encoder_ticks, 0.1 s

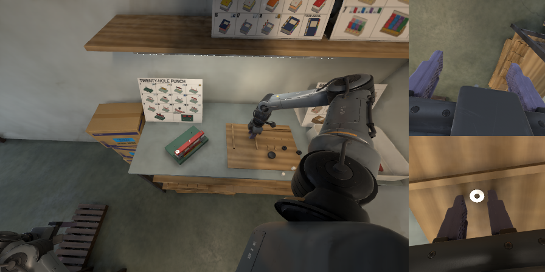R joints 72 97 -116 91 -46 2 50, 224 -643 39, 0 0 -100, -57 82 0, 32. L joints 35 6 -4 74 21 -110 15, 604 303 151, 0 0 -100, 58 -82 0, 94. Torso joints 569. Base. Camera 200 -57 808, 30 -44 -85, -82 -57 0
2868,3148,725,3084,1526,2065,2612,32,2441,2120,2007,2895,2288,796,2214,94,569,0,0,2048

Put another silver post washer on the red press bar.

2850,3124,705,3065,1566,2072,2622,32,2441,2120,2007,2895,2288,796,2214,94,569,0,0,2048
